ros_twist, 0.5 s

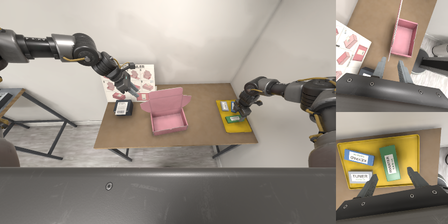R 541 -500 91, 2 -20 -98, -99 -16 1, 81. L 553 179 308, 8 -42 -91, -98 -19 0, 33. Base. Head 0 57. Camera 121 -1 781, 54 0 -84, 0 -100 0

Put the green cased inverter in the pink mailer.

right_twist: {linear: {x: 0.004, y: -0.007, z: -0.014}, angular: {x: -0.01, y: -0.01, z: -0.04}}
right_gripper: {position: 0.081}
left_twist: {linear: {x: 0.001, y: 0.001, z: 0.001}, angular: {x: 0.01, y: 0.00, z: -0.02}}
left_gripper: {position: 0.033}
cmd_vel: {linear: {x: 0.000, y: 0.000}, angular: {z: 0.000}}
head: {pan: 0.00, tilt: 0.00}
